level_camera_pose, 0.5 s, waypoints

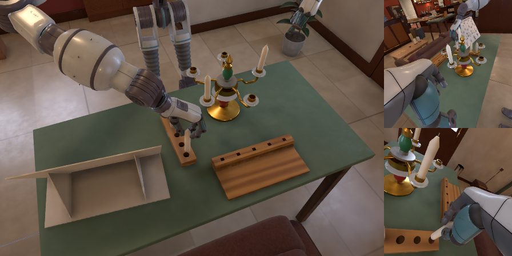R -17 778 592, 0 100 -1, 100 0 -2, 9, tips 22 41 153, 33 66 154, 9 75 154. L 414 679 1071, -32 94 12, 35 0 94, 40, tips 22 -16 146, 22 -99 147, 8 -54 93. Base. Camera 941, 0 79 62, 100 0 0
R496695398500600499600500498009t500500500i500500500m500500500 L604670518468594512535500594040t500500500i500500500m500500500 B500500500

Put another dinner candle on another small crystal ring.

R513673408499600500600501499000t501514496i499494498m499490497 Li500500501
